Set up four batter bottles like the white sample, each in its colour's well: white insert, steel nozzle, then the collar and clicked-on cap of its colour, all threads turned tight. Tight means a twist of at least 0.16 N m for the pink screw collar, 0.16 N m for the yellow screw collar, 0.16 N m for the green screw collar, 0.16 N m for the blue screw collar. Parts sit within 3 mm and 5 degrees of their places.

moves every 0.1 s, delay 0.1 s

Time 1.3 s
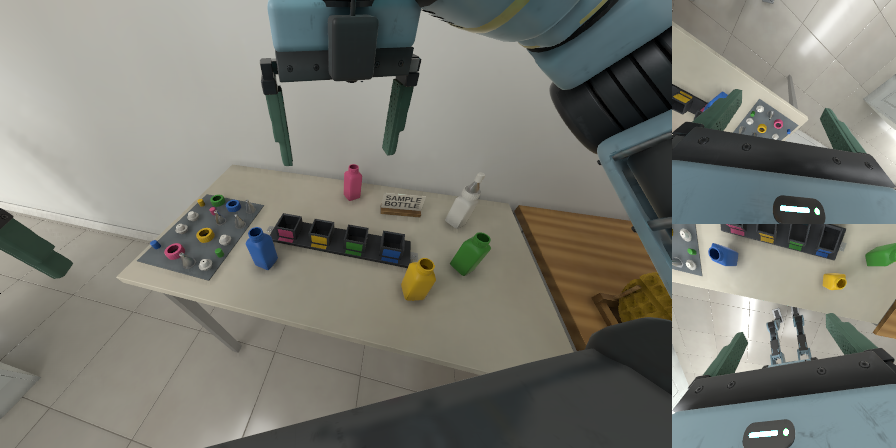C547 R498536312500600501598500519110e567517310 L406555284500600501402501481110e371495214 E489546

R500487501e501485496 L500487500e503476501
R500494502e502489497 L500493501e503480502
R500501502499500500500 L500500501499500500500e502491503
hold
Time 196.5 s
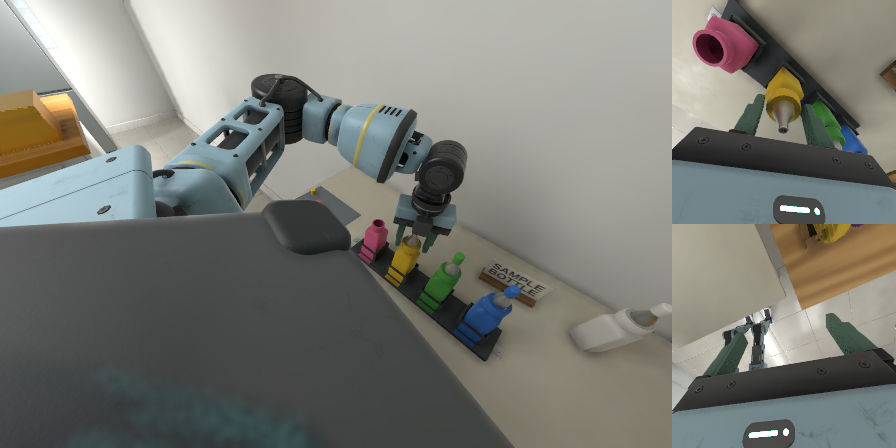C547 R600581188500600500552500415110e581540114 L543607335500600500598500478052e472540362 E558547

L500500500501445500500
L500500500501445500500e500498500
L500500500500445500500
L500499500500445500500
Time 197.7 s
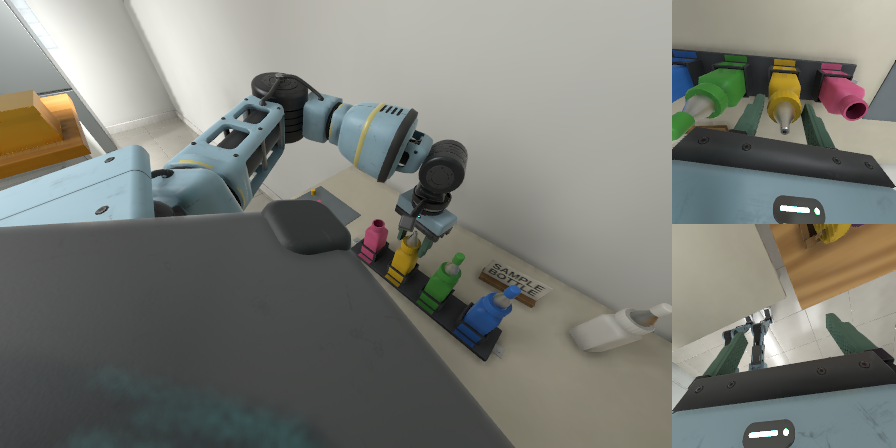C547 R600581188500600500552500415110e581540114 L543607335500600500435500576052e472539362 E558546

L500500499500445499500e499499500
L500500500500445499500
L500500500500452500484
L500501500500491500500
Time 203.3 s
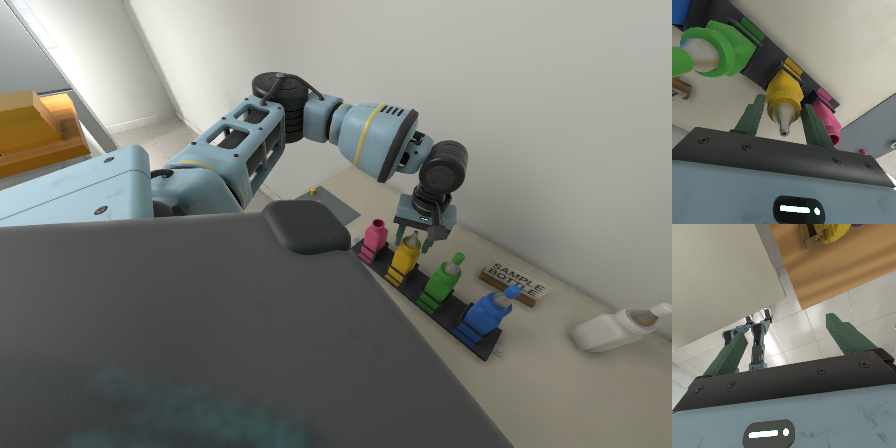C547 R600581188500600500552500415110e581540114 L543607335499600500404499527045e473539362 E558547

L500501500500550500500e500500500
L500500500499554500500
L500500500499554500500
L500500500499554500490e499498500
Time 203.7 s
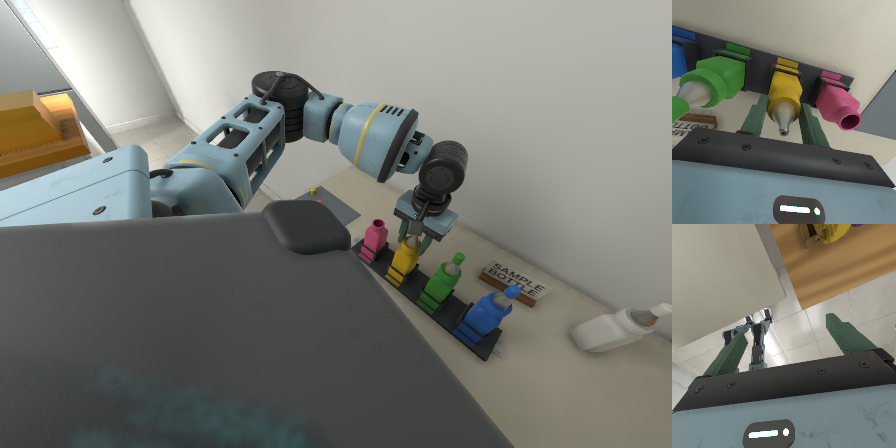C547 R600581188500600500552500415110e581540114 L543607335500600500437500578043e473539362 E558547

L500500499500554500500
L500500499500553501500
L500501499499553501500
L500501499499554501500e500500500
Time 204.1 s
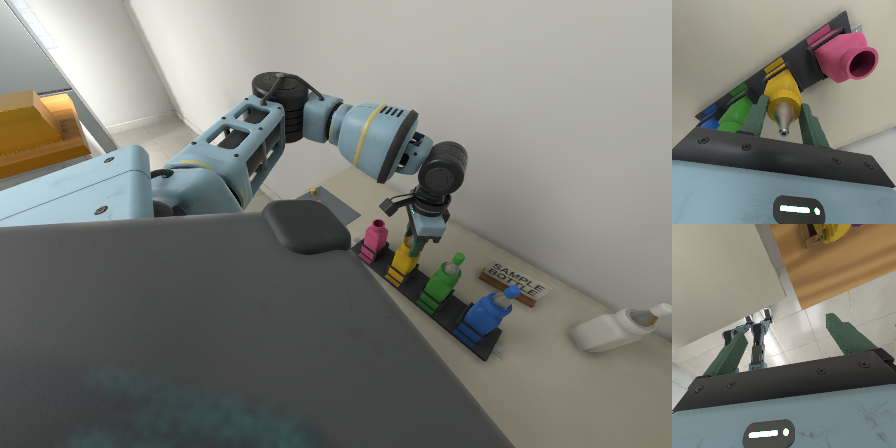C547 R600581188500600500552500415110e581540114 L543607335500600501513499599043e473539362 E558547

L500501499499554501500
L500501499499553501500
L499501499498553501500e500500500
L499501500498554501500
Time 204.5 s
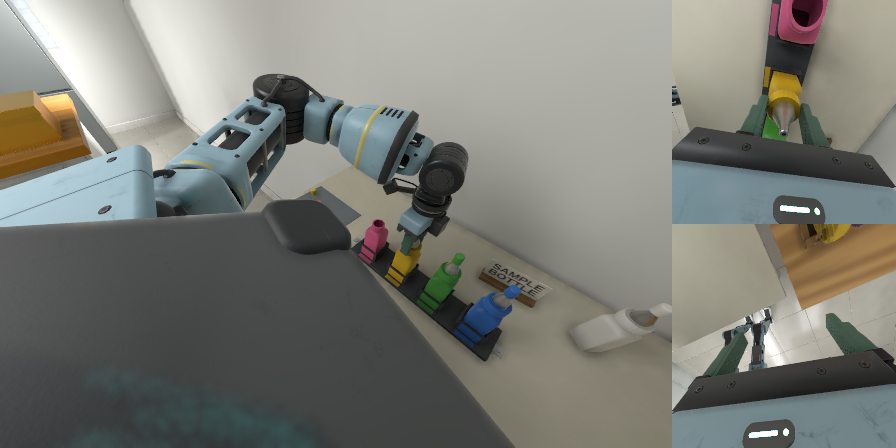C547 R600582188500600500552500415110e581540114 L543608335500600501581499559043e473540362 E558547

L499501499499554501500
L499501499499553501500e500500500
L499501499499554501500
L499501499499554501500
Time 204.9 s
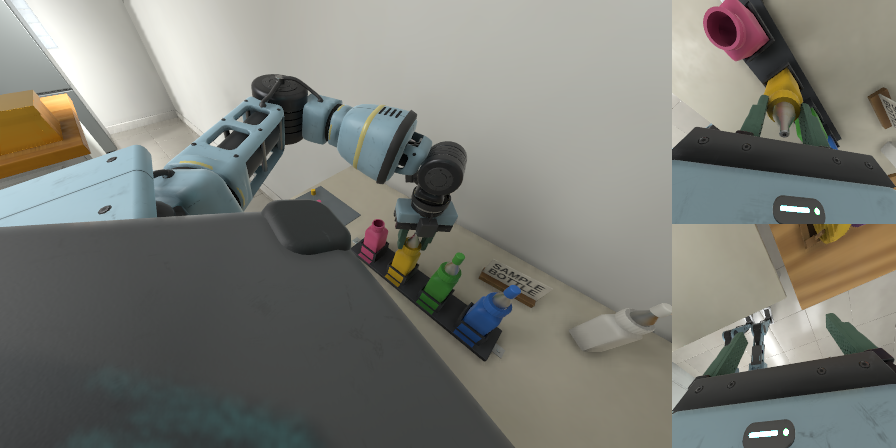C547 R600581188500600500552500415110e581540114 L543607335501600501598499482043e472540362 E558547

L499501500500554501500e500500500
L499501500500550501500
L499501500500531501500
L499501500500512501500
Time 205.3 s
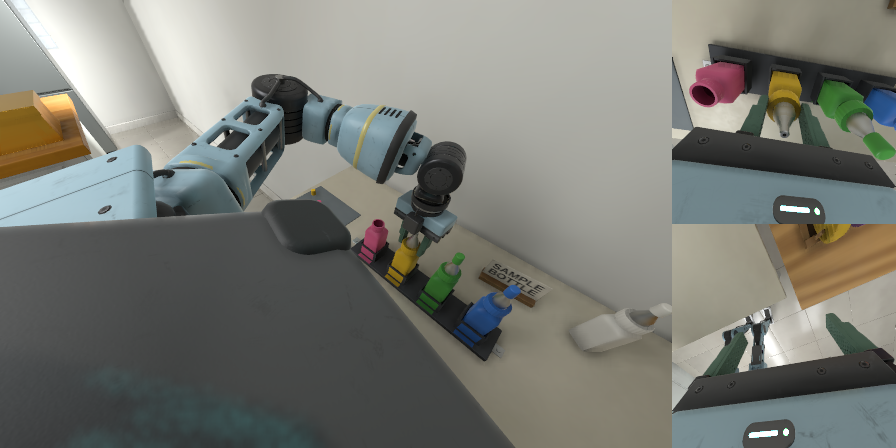C547 R600582188500600500552500415110e581540115 L543608335501600500557499418043e472540362 E558547

hold
hold
L500501500500509500500
L500501500500515500500
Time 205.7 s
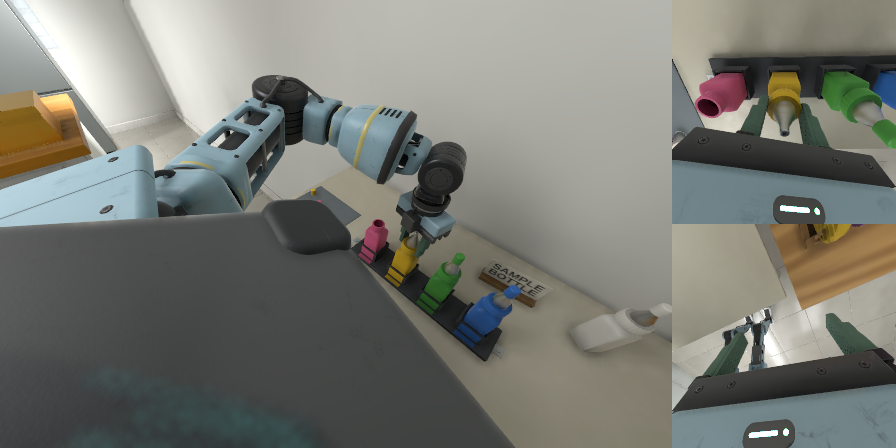C547 R600582188500600500552500415110e581540114 L543608335500600500549500413043e472540362 E558547

L500501500500511500500
L501501499500505500500
hold
hold
L501501500500502500512
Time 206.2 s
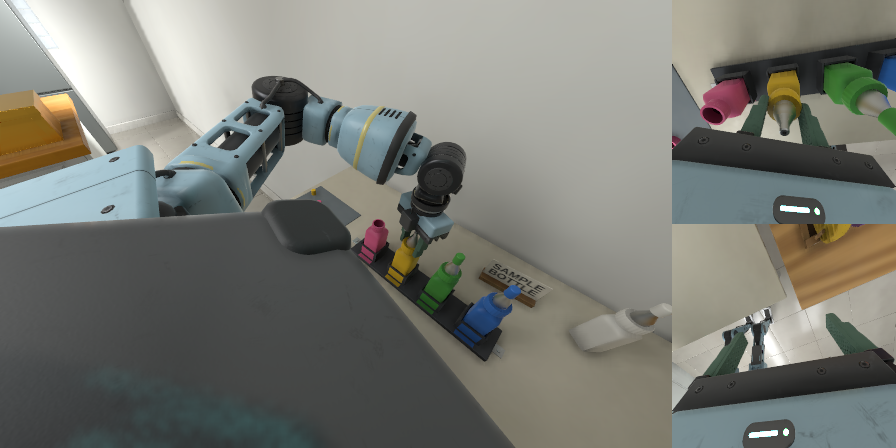C547 R600581188500600500552500415110e582540114 L543608335500600500537500407042e472541362 E558547

hold
hold
hold
L500490500500498500500
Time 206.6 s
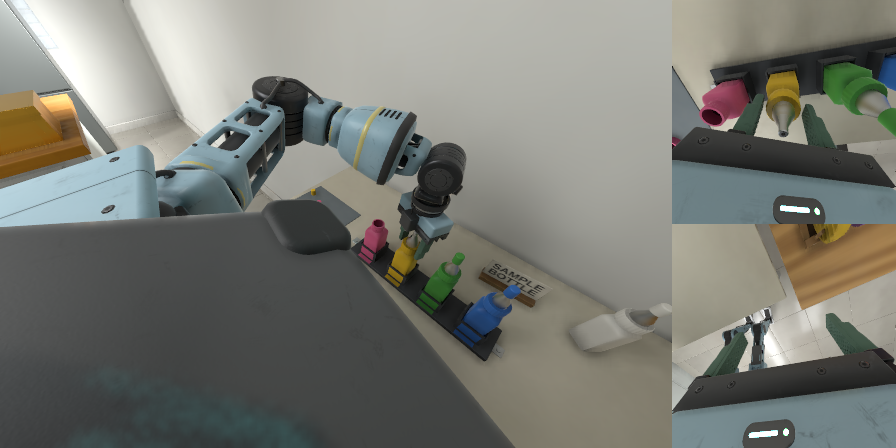C547 R600582188500600500552500415110e581540114 L543608335500600500536500407054e472541362 E558547

L500472500500494500500e496485500
L499458503500490500500
L495452507500488500500
L487460518500487500474
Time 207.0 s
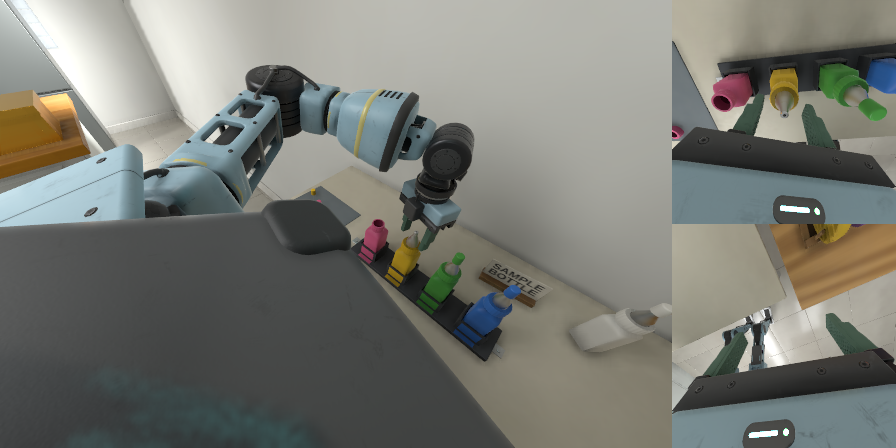C547 R600581188500600500552500415110e581540114 L543597335500600500544500410054e471536362 E558547

L477478531500487500500
L470497540500487500500e462503503
L468511542500487500500
L469518541500487501500
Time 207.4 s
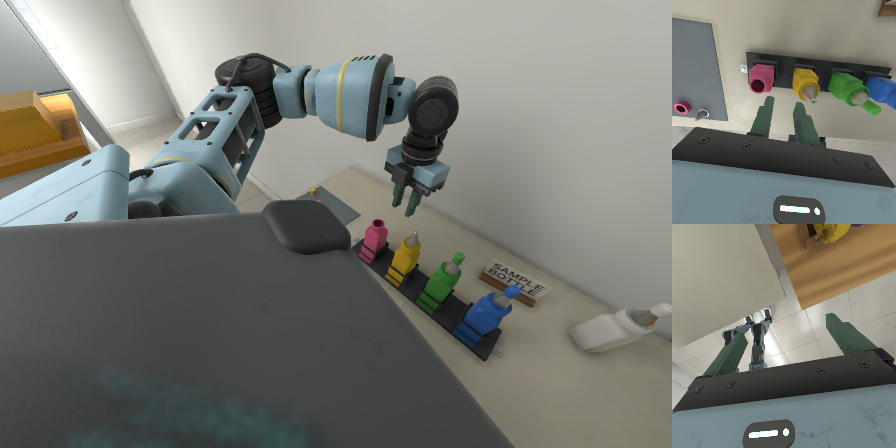C547 R600581188500600500552500415110e581540114 L534587347501600500561499420028e458534363 E558547

L469520541500487501500
L470520541501487500500
L469520541501487500500
L469519540500487500500
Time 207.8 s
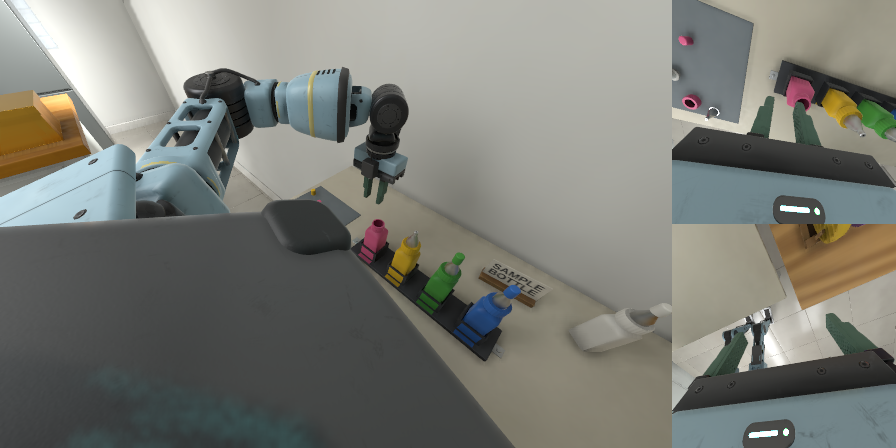C547 R600581188500600500552500415110e581540114 L520595365501600500575500434028e443539362 E558547

L469519540500487500500
L469520541500487500500
L470520541501487500500
L470519541501487501500
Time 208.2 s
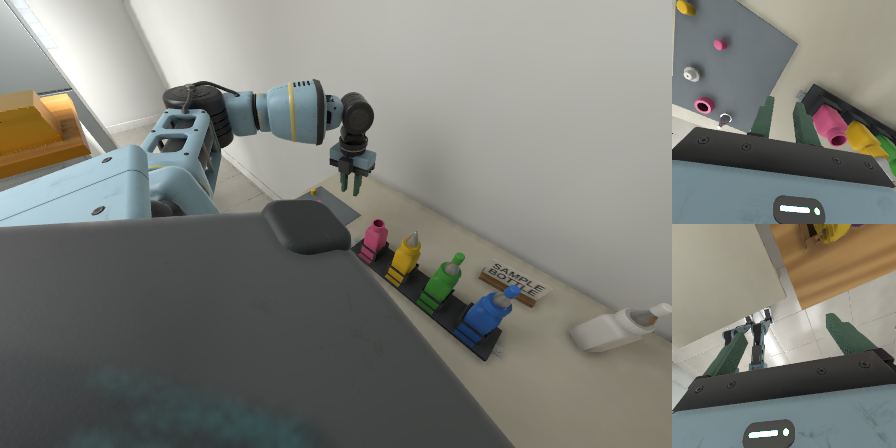C547 R600581188500600500552500415110e581540114 L507604383501600499587499451028e433543360 E558547

L469519541500487501500
L469519540500487500500e495500499
L470519540501487500500
L470518541501487500500
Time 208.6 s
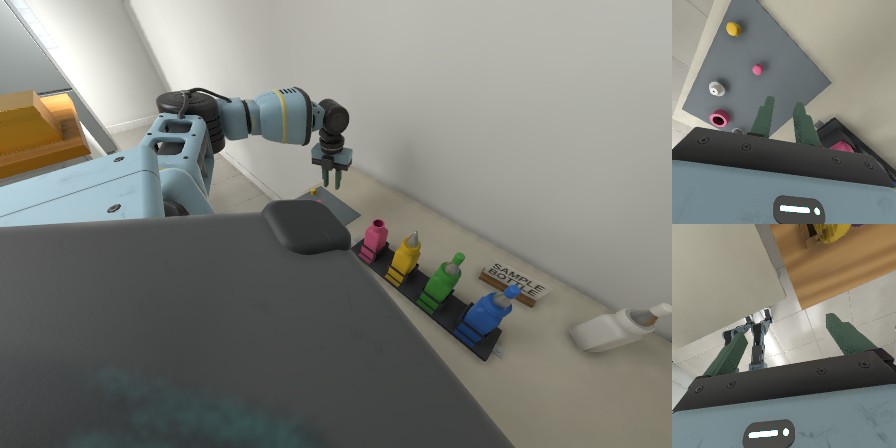C547 R600581188500600500552500415110e581540114 L493612401500600499595500469028e430545359 E558547

L469520541501487500500
L472518537501488500500
L477514530500490500500
L486509519500494500500
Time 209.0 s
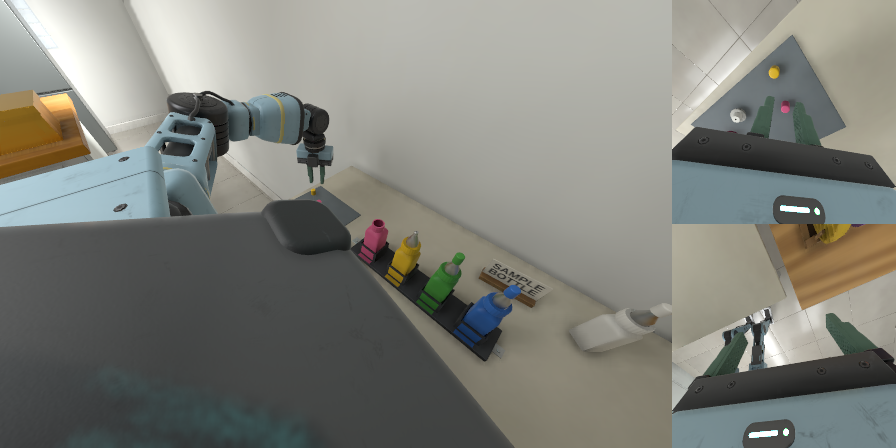C547 R600581188500600500552500415110e581540114 L480621419500600500599500488028e434547360 E558547

L494504508
hold
L501499500501500500500
hold
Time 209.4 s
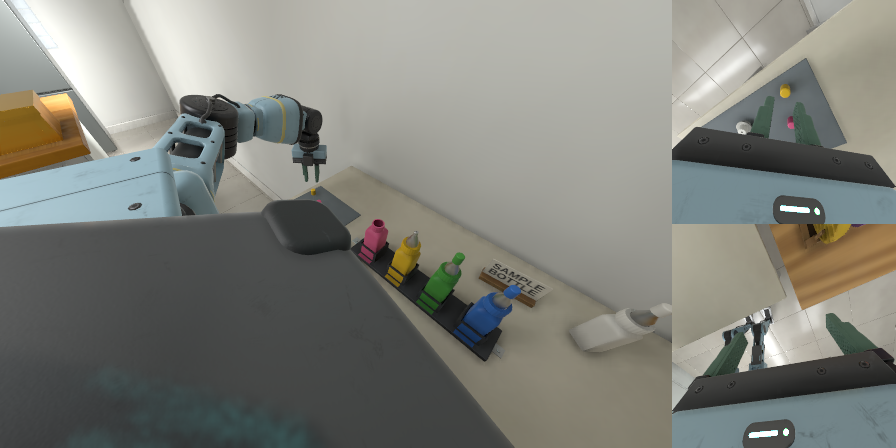C547 R600581188500600500552500415110e581540114 L476623424500600500600500493028e437548361 E558547

L500500500
L500509500
L500525500
L500534500
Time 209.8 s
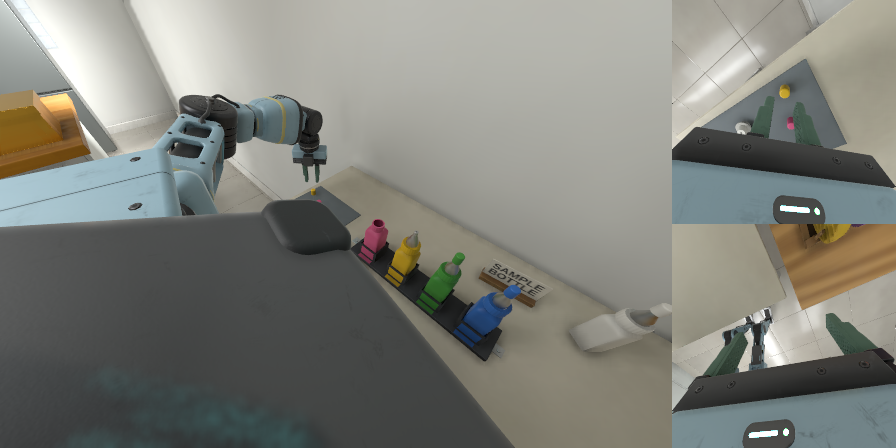C547 R600581188500600500552500415110e581540114 L476624424501600501600500494028e437548361 E558547

L500533500e513509502
L500523500
L500510500
hold
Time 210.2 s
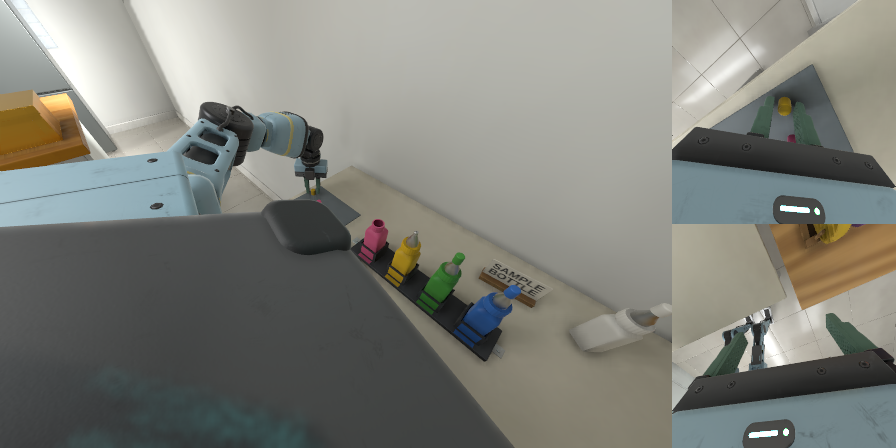C547 R600581188500600500552500415110e581540114 L476637424500600500600500494028e442552362 E558547

hold
hold
L500500500500500500472
hold
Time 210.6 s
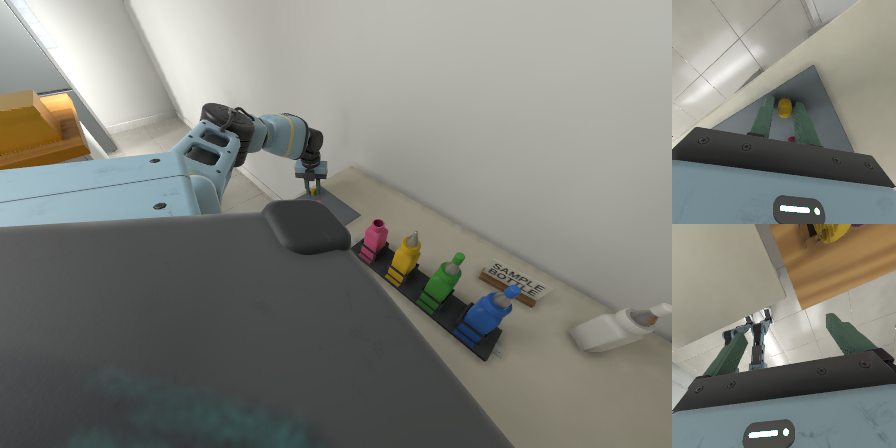C547 R600581188500600500552500415110e581540114 L476638424500600501600500494028e442552362 E558547

hold
hold
L504493496500499500500
L509479489500498500500
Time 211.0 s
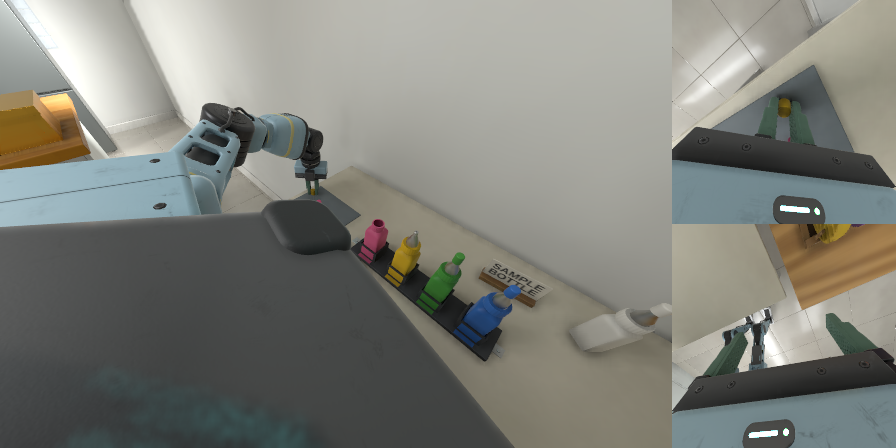C547 R600581188500600500552500415110e581540114 L476637424500600500600500494017e442552362 E558547

L517472478500496500500
L524474467500494500500
L529478462500492500500
L530479460499492500500
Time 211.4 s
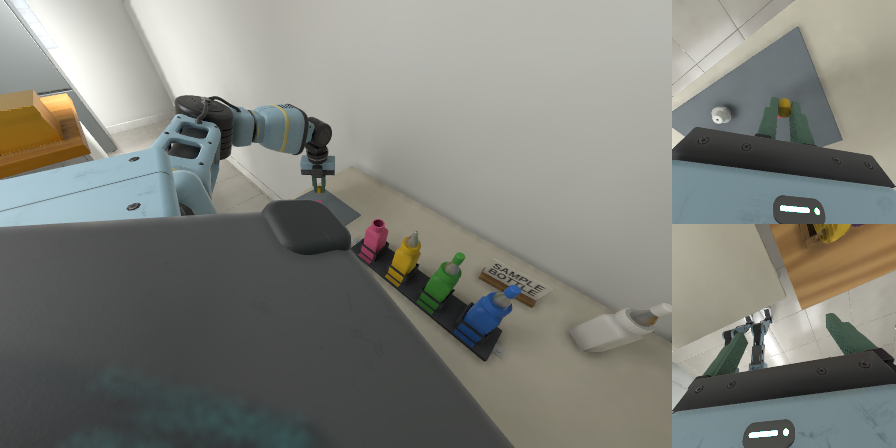C547 R600581188500600500552500415110e581540114 L485627413500600501600500501017e434548361 E558547

L530479460499492500500
L530478460500492500500
L531479460500492500500e505492502
L531479460499493500500
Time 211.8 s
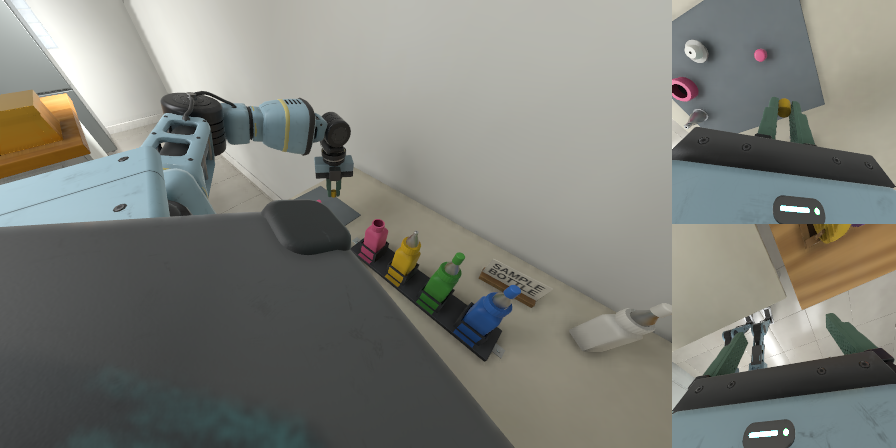C547 R600581188500600500552500415110e581540114 L498617395500600501599500513017e431546360 E558547

L531479460499493500500
L530479459500492500500
L530479460500492500500
L530479460499492500500
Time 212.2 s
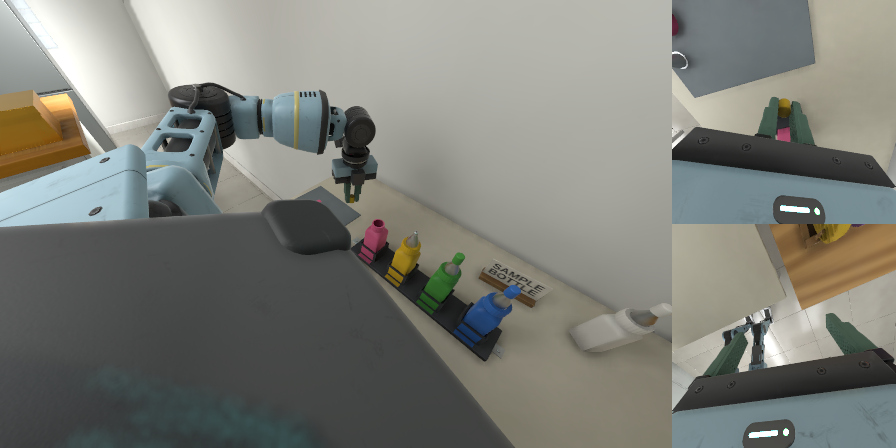C547 R600581188500600500552500415110e581540114 L511608377500600501597500524017e436543361 E558547

L531479460499492500500e524488504
L531479460500492500500
L531479460500493500500
L529480460500493500500
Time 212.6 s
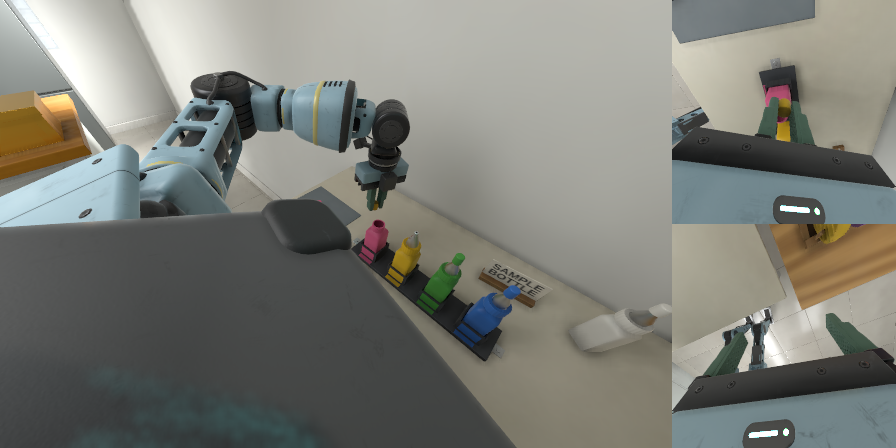C547 R600582188500600500552500415110e582540115 L525599360500600501593500535017e447539363 E558546

L530478460500492499500e535485499
L530478460499492499500
L527480464500493500500
L523484470500494500500
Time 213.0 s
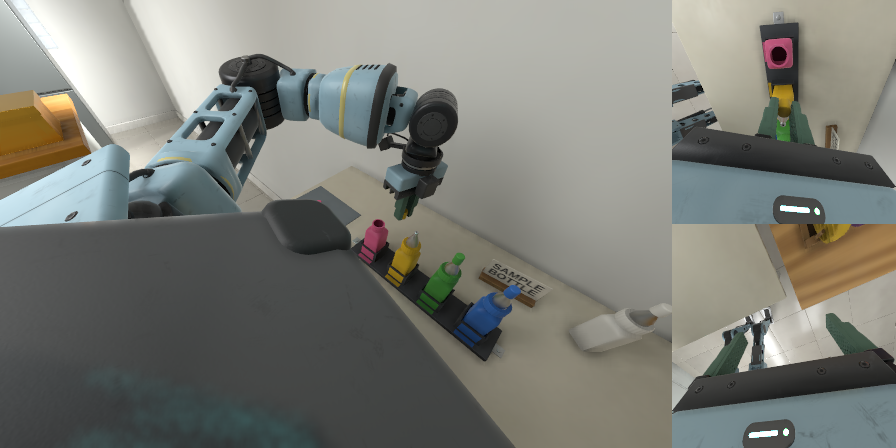C547 R600582188500600500552500415110e582540115 L538589342500600501589500546017e462533363 E558547

L515490480
L506496492
hold
L500501500500499500500
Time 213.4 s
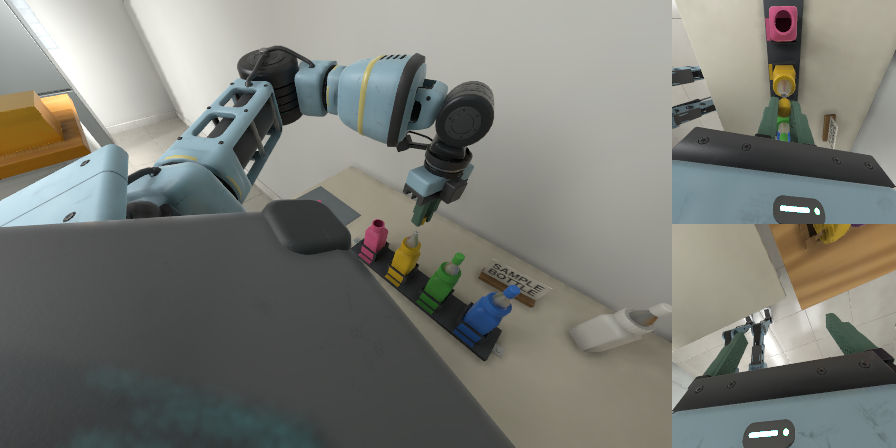C547 R600582188500600500552500415110e581540115 L543585335500600501587500549017e471530361 E558547

hold
L500500500500500500500
L500507500
L500520500e501506501
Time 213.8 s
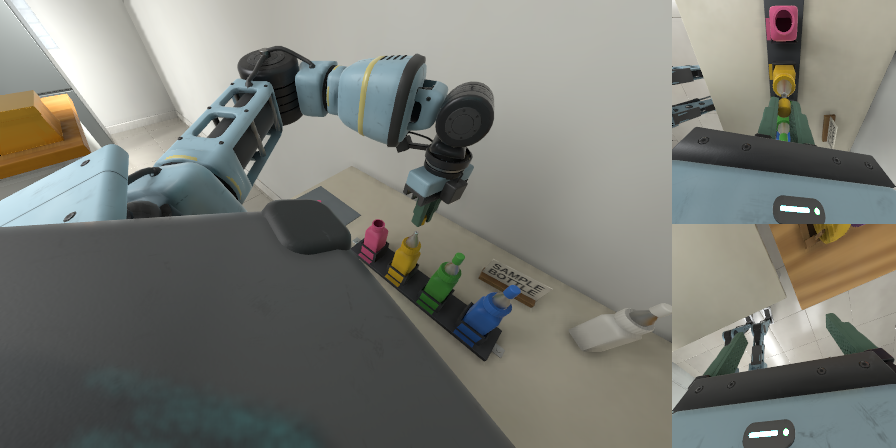C547 R600582188500600500552500415110e581540115 L543587335500600501587500550017e471531361 E558547

L500526500e501506501
L501522500
L501513499
L500506500
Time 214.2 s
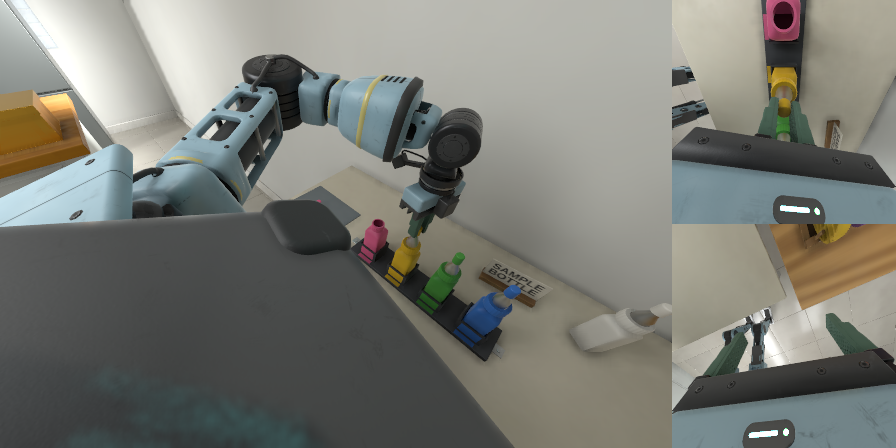C547 R600581188500600500552500415110e581540114 L543595334500600500587500550017e472533361 E558547

hold
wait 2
L499506500
L499510500
L499513500
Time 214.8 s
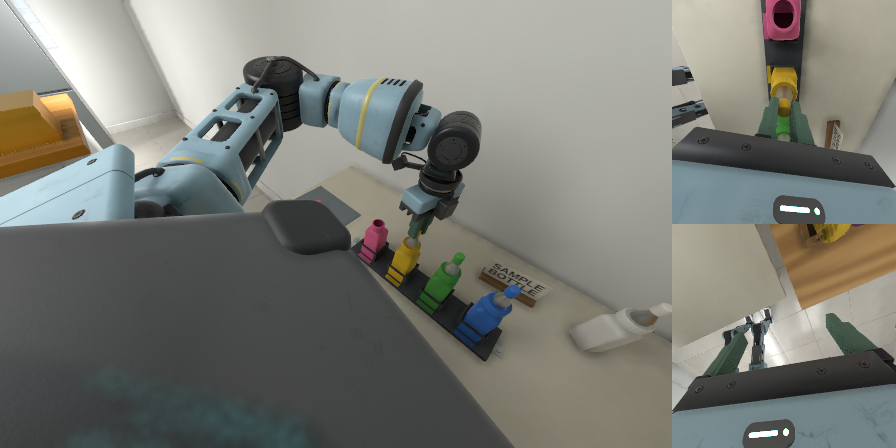C547 R600581188500600500552500415110e581540115 L543595335500600501587499550017e472533361 E558547

L499515500
L499515500
L499513500
L499507500
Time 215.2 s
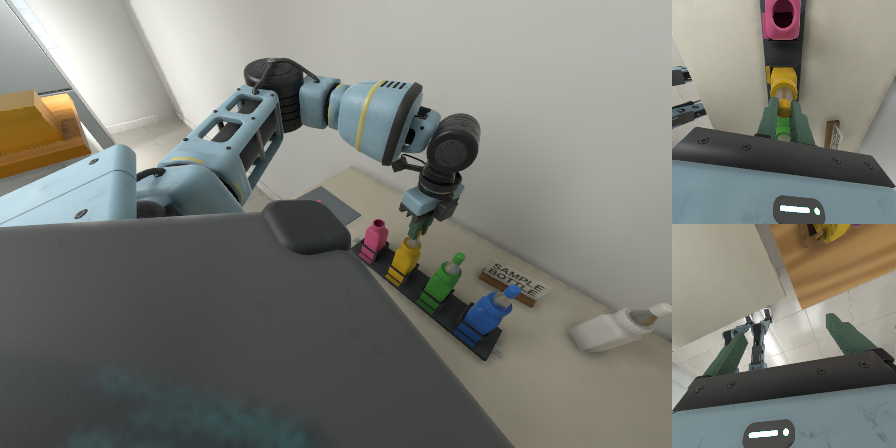C547 R600582188500600500552500415110e582540115 L544596335501600501587499550018e472534362 E558547

L499501500
L499497500
L500494500
L500494500
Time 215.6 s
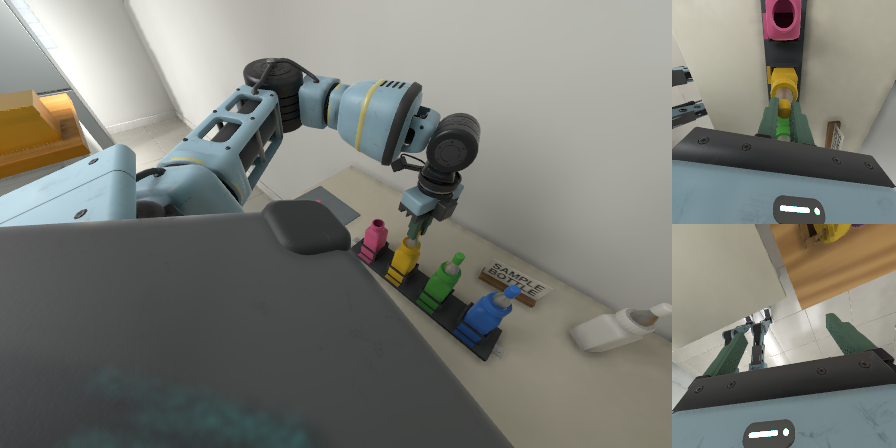C547 R600581188500600500552500415110e581540114 L543596334500600500587500550017e471534361 E558547

hold
hold
hold
L500503500
L500506500500500500511
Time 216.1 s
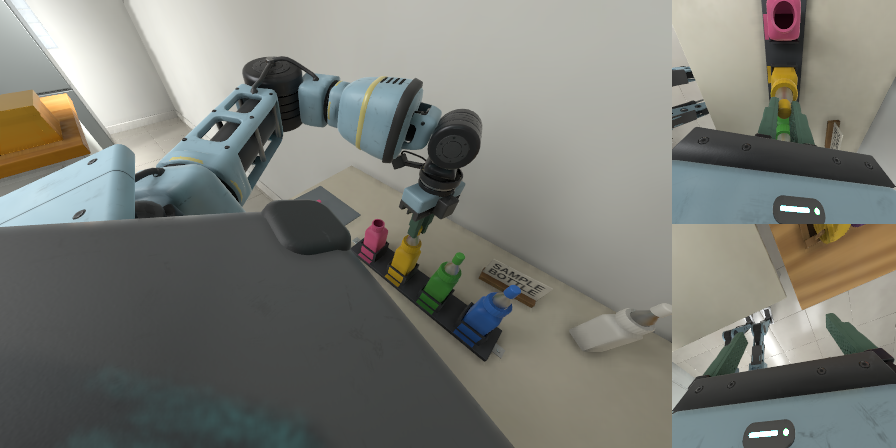C547 R600581188500600500552500415110e581540114 L543595334500600501587500550017e472534361 E558547

hold
hold
hold
L499498500
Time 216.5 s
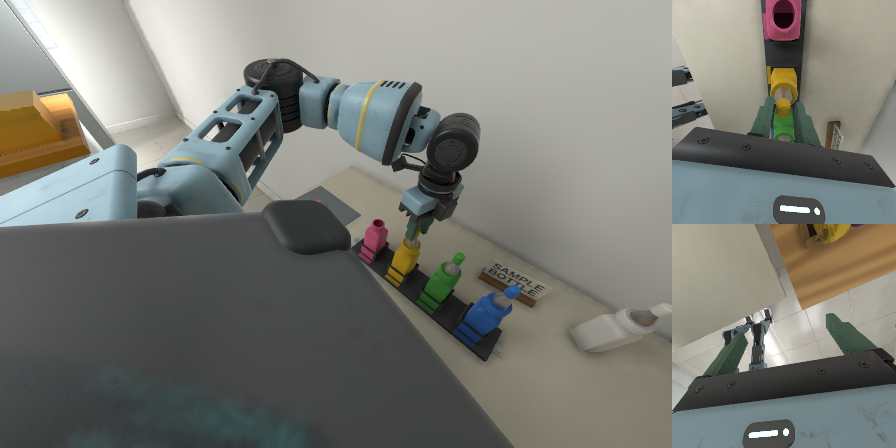C547 R600581188500600500552500415110e581540114 L543596335500600501587500550028e472534361 E558547

L497484502500498500500
L492470506500495500504
L480474516500493500500e475491502
L466490526500493500500e459500504
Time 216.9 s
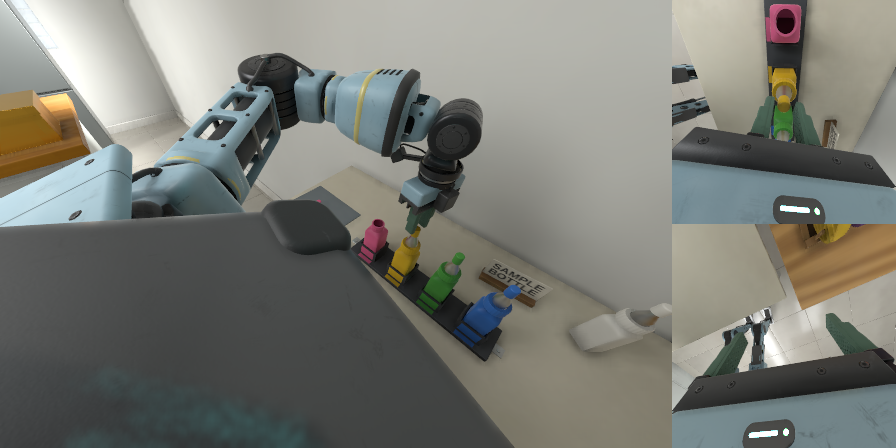C547 R600581188500600500552500415110e581540114 L541589336500600501585499553031e469532361 E558547

L460506531500493500500e455509503
L459516531500493501500e455513501
L460519530500493501500
L460520529500492500500
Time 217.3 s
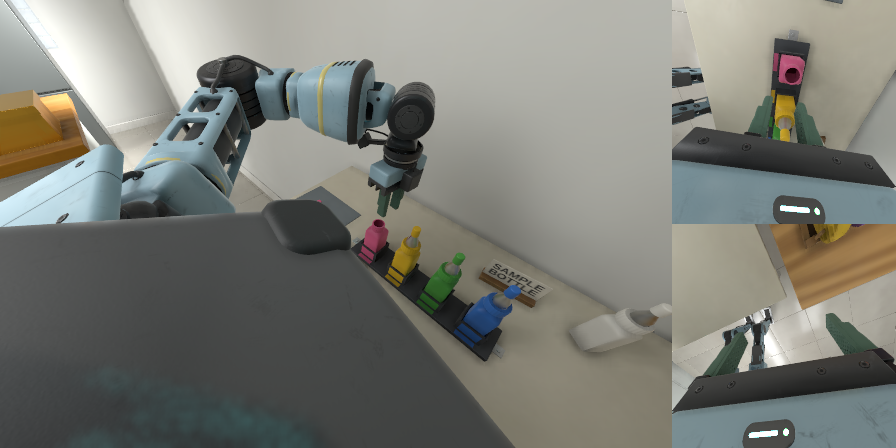C547 R600581188500600500552500415110e582540114 L526590348500600500578500562032e451535363 E558547

L461519530500492500500
L460519530500493500500
L460520530500493500500
L461520530500493500500
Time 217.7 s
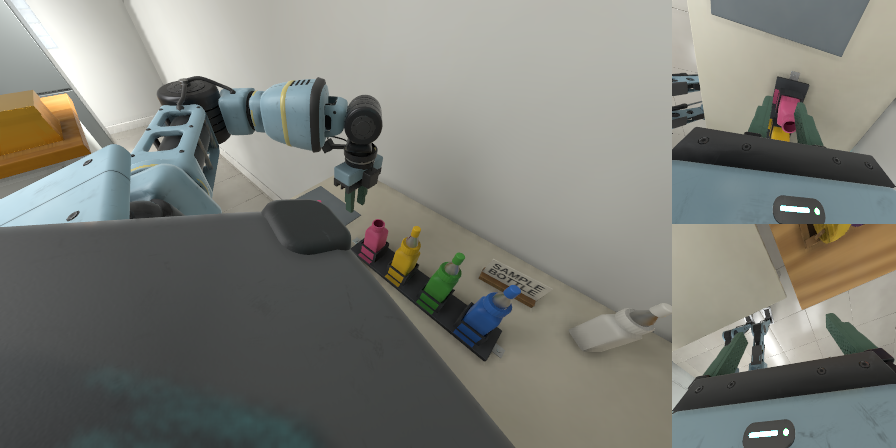C547 R600581188500600500552500415110e581540114 L508599361500600500571500571032e431542360 E558547

L461519530500493501500
L460519530501493501500
L460519530501492500500
L460520530500492500500e478508486
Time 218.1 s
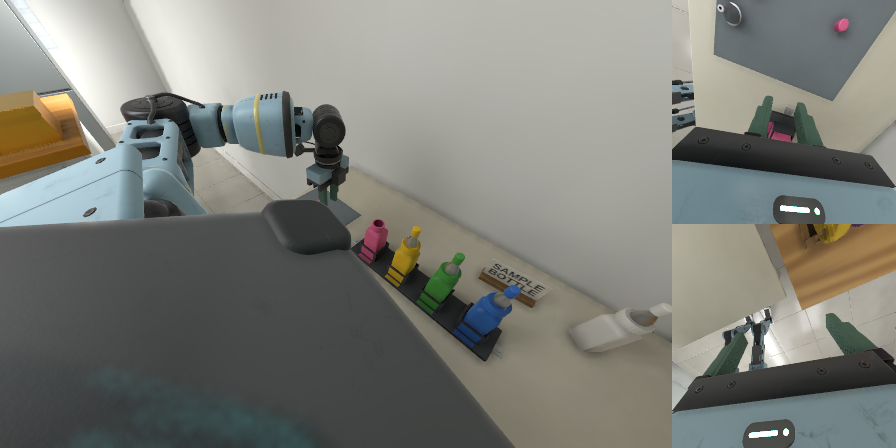C547 R600581188500600500552500415110e581540114 L488608376500600500562500579032e414547352 E558547

L461520530500493500500e483508487
L461519530500493500500e484506489
L461518531501493500500e488503491
L460520529500493501500e491503493
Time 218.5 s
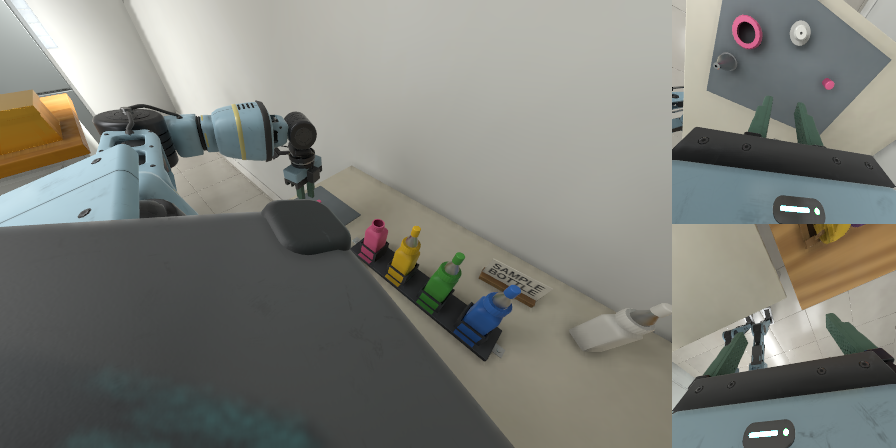C547 R600581188500600500552500415110e581540114 L471617390500600500552500585032e407549348 E558547

L467516525500494501500
L475512519501495500500
L487506510
L496502503
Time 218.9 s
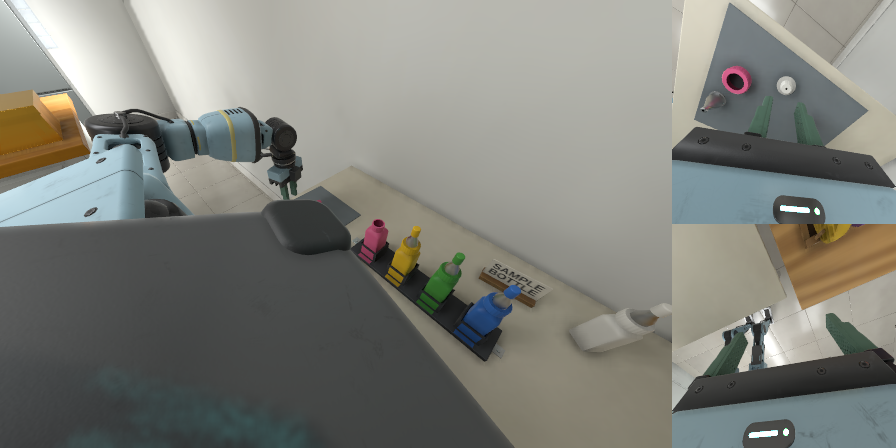C547 R600581188500600500552500415110e581540114 L459623399500600500545500589032e406550346 E558547

hold
hold
hold
L501513500
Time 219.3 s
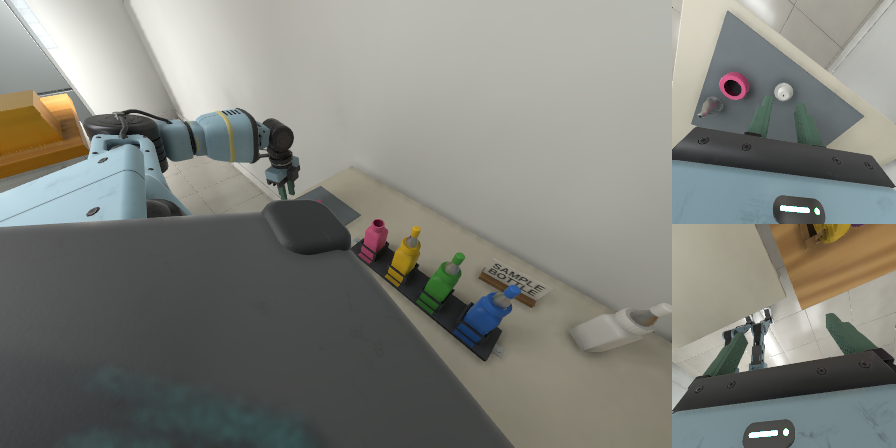C547 R600581188500600500552500415110e581540114 L458623400500600501545499589032e405550346 E558547

L501526499
L500528499
L500523500
L500513500
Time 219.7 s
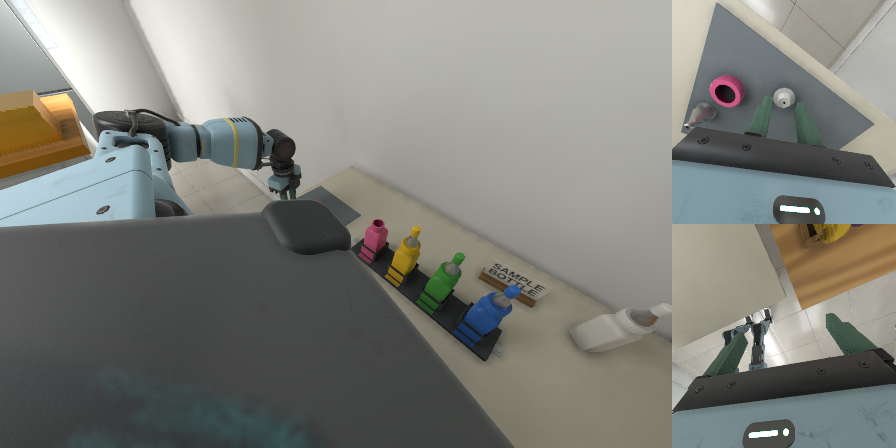C547 R600581188500600500552500415110e581540114 L458633400500600501545499589032e409549349 E558547

L499504500
hold
hold
L500500500500500500482
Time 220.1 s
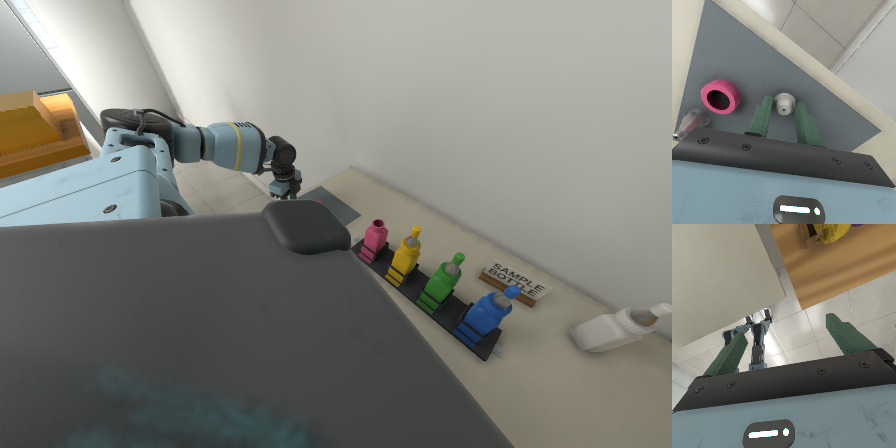C547 R600581188500600500552500415110e581540114 L458635400500600501545499589032e409549349 E558547

hold
hold
hold
L501498499
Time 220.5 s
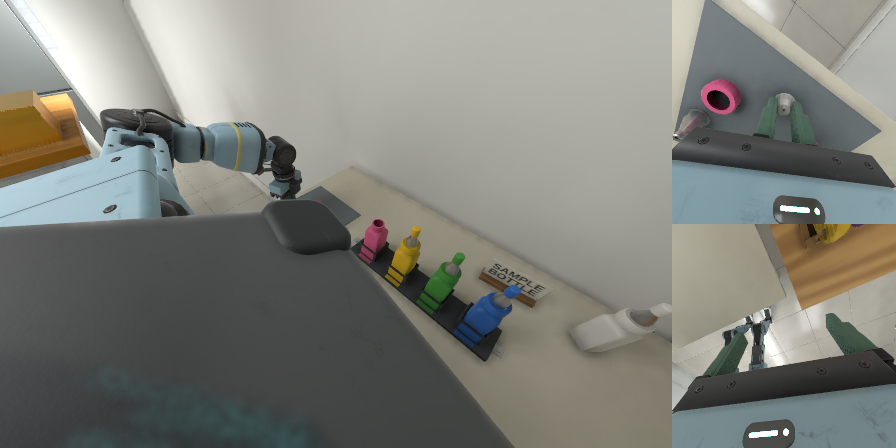C547 R600581188500600500552500415110e581540114 L458635400500600501545499589019e409549349 E558547

L507486496500498500493
L514474491500496500504
L524471483500494500500
L533474478500492500500
